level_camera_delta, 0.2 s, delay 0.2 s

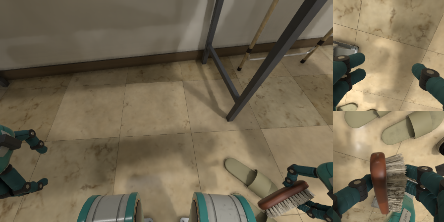R 332 427 26, -15 99 -6, 43 1 -90, 31, tips 0 -24 145, 12 24 146, -12 24 146. L -290 346 76, 0 100 0, -29 0 96, 60, tips 0 39 146, 12 -38 147, -12 -38 147. Base. Head 0 57. Camera 763, 0 84 54, 100 0 0

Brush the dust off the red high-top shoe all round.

R500460501500500500485t500529486i500476491m500475491 L500461501500500500501t500500500i500500500m500500500 B500500500 E499500
